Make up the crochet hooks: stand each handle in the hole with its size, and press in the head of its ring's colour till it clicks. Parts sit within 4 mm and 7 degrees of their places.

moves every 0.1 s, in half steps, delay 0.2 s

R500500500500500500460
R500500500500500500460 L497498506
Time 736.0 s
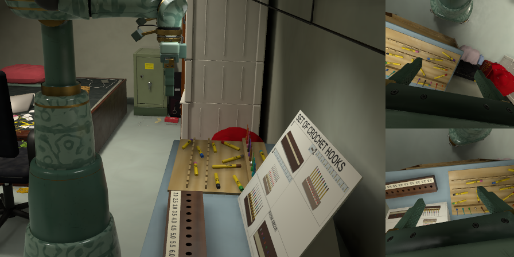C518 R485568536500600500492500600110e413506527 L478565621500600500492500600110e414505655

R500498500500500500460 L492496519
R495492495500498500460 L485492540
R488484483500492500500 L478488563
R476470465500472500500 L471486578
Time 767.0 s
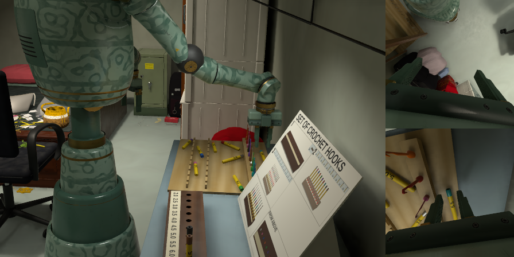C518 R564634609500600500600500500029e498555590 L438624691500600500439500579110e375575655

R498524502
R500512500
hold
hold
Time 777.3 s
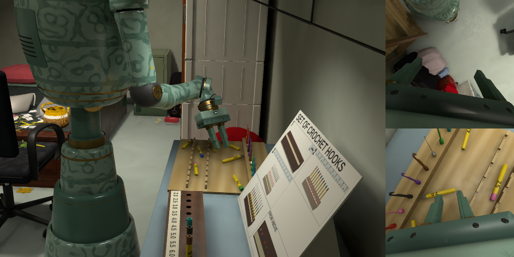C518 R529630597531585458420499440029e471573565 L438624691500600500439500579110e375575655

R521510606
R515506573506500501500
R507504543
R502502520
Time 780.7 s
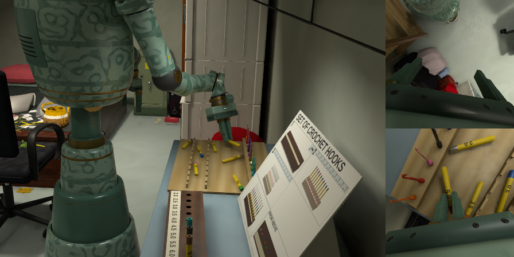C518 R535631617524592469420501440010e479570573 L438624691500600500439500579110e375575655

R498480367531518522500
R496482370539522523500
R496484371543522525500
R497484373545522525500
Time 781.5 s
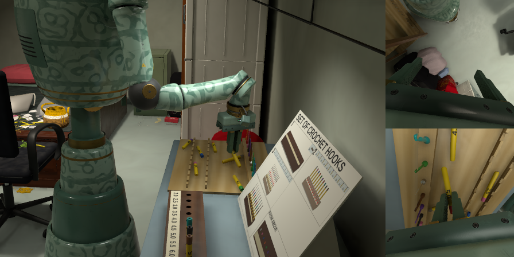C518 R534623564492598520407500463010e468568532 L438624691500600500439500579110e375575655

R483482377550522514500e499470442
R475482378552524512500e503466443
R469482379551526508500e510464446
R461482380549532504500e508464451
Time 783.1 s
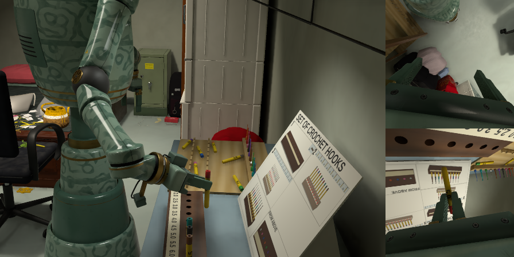C518 R509610478585543531465501594010e433562524 L438624691500600500439500579110e375575655

R470512423500532500500
R484518456
R494516483500504502500
R500510496
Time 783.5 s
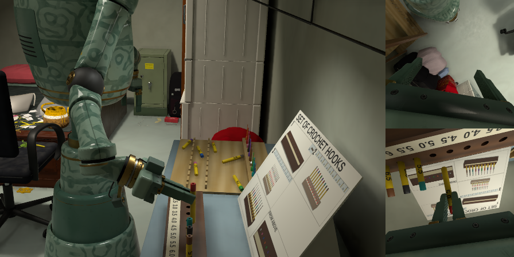C518 R502611459591541502498501600010e434562523 L438624691500600500439500579110e375575655

hold
hold
hold
R498506502
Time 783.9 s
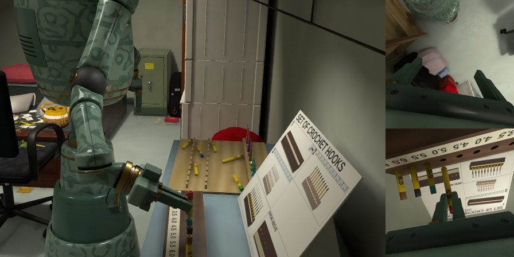C518 R501613458591542501498501600010e434562522 L438624691500600500439500579110e375575655

R496510502
R496514502
R498518500
R500524500
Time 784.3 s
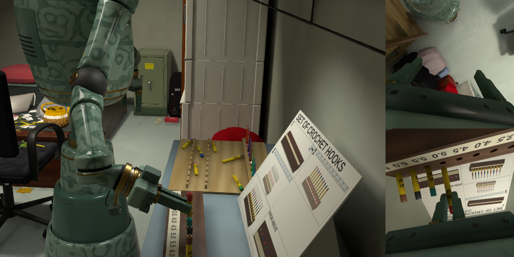C518 R501614458591542501498501600010e435562522 L438624691500600500439500579110e375575655

R502528500
R500532500
R500532500500502502500
R500526500
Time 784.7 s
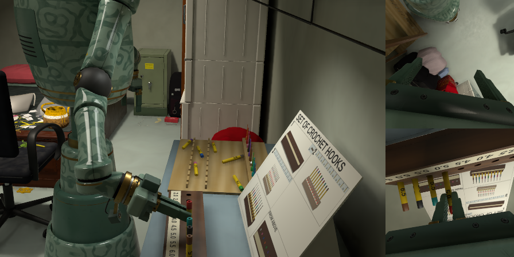C518 R501620458591542501498501600010e439562520 L438624691500600500439500579110e375575655

R500518500
hold
hold
R500502500
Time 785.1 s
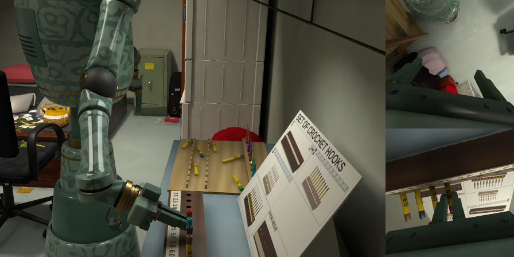C518 R501624458591542501499501600010e442561518 L438624691500600500439500579110e375575655

hold
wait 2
R500502500500500500514
hold
R500498498
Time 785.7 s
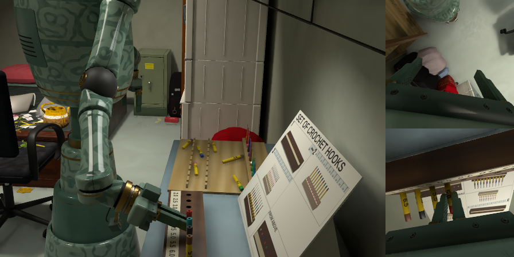C518 R501624458591542501499501600011e442561518 L438624691500600500439500579110e375575655

hold
R498496500
R488490501
R478480505500498500500
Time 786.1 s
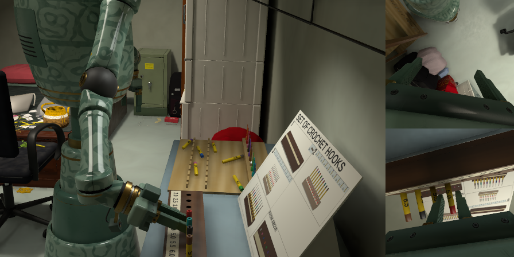C518 R501624458591542501499501600024e442561518 L438624691500600500439500579110e375575655

R477458523500494502500
R482444553500488504500
R492460600499470508500
R498490633499448512500
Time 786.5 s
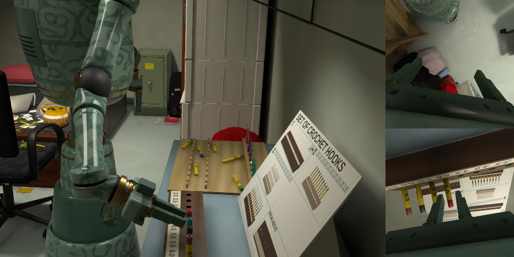C518 R497618461590543503496501600024e432563525 L438624691500600500439500579110e375575655

R504508634496430515500
R504512618494422517500
R502512602490418517500
R500510595488416518500e521488459
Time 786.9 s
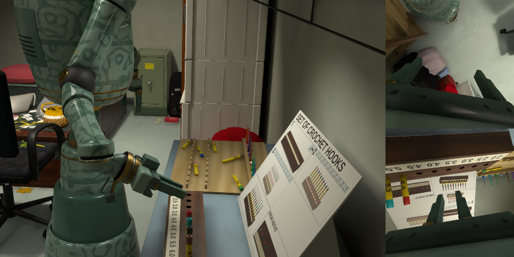C518 R497616486578552534460501592024e425561528 L438624691500600500439500579110e375575655

R499510589486416516500e528492462
R501510587483416512500e530494466
R501510587481416510500e531496474
R501508587481416506506e534500480
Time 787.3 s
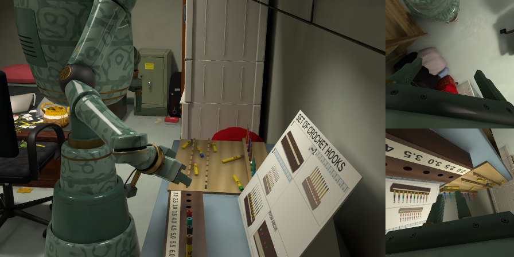C518 R497618505542564564416501554024e429560521 L438624691500600500439500579110e375575655

R501508587480416504500e537502485
R503508586480416500500e537506491
R503508586479418496500e538510499
R503510586479418494500e539514505
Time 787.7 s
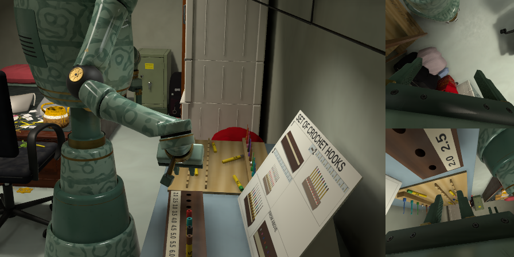C518 R497620523499575566400500498030e436560518 L438624691500600500439500579110e375575655

R503508586481418492500e542516511
R503508586483420490500e540518517
R503508586484420486500e539518523
R500508585488420483500e536520530
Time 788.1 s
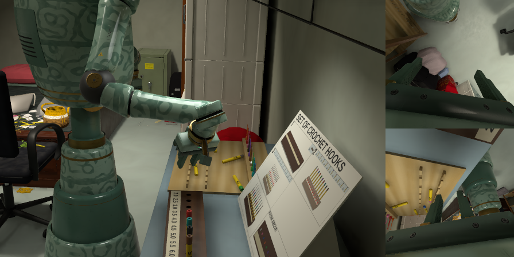C518 R498622541469584544418500442030e445564521 L438624691500600500439500579110e375575655

R500508585490420481500e533522538
R503508586492420481500e530524545
R503508586496420480500e524522549
R503508586500420480500e520520548
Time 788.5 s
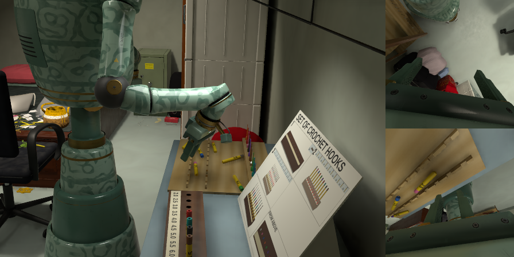C518 R498624559462591515464500407030e452568528 L438624691500600500439500579110e375575655

R501508587502420480500e515516542
R501508587504420479500e518512534
R501508587507420479500e523506525
R503508586512420480500e530504516
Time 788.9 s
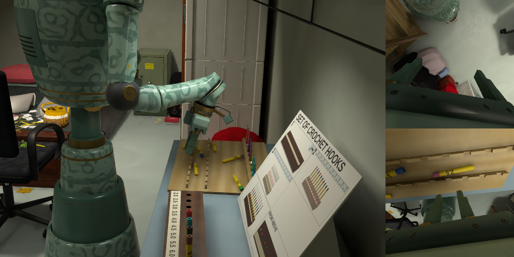C518 R498626577474596494522500402030e456572537 L438624691500600500439500579110e375575655

R501510593514422482500e538502517
R500510603516422484500e545502525
R502512617517426488500e548504545
R501514625517434492500e548504561
